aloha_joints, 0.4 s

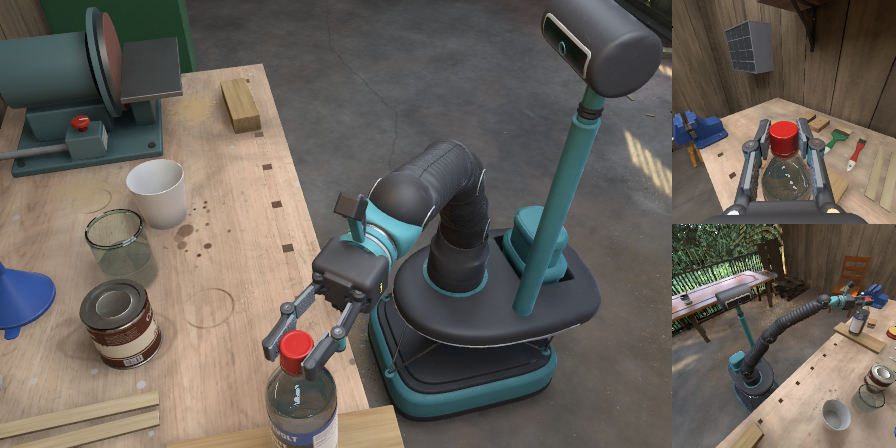R joints -52 30 35 -13 28 12, 578 621 1141, 70 72 -4, 72 -70 0, 32. Torso joints 153. Camera 609 935 1609, -16 -70 -69, -97 24 -1
[-0.905, 0.532, 0.604, -0.226, 0.481, 0.206, 0.34, 0.153]

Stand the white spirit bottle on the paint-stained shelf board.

[-0.905, 0.520, 0.632, -0.232, 0.466, 0.214, 0.24, 0.153]
